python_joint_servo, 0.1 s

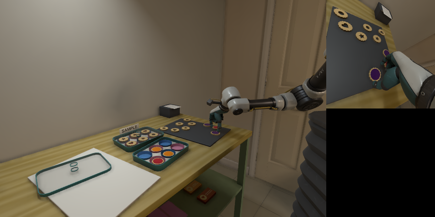R joints -13 45 106 7 -81 82, 351 -519 47, 0 0 -100, 39 -92 0, 39, tips 15 10 125, 15 84 125, 6 44 74, -10 40 66, -21 39 60. Torso joints 430. Base. Camera 480 440 411, 16 -95 -26, -99 -16 -3
arm.servo_j([-0.233, 0.789, 1.851, 0.121, -1.421, 1.429])
arm.gripper.move(0.039)
arm.move_thumb(0.015, 0.010, 0.125)
arm.move_index(0.015, 0.084, 0.125)
arm.move_middle(0.006, 0.044, 0.074)
arm.move_ring(-0.010, 0.040, 0.066)
arm.move_little(-0.021, 0.039, 0.060)
torso.move(0.430)
base.move(0.000, 0.000, 0.000)

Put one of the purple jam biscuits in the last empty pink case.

arm.servo_j([-0.228, 0.773, 1.839, 0.109, -1.413, 1.420])
arm.gripper.move(0.040)
arm.move_index(0.015, 0.085, 0.125)
arm.move_little(-0.021, 0.039, 0.059)
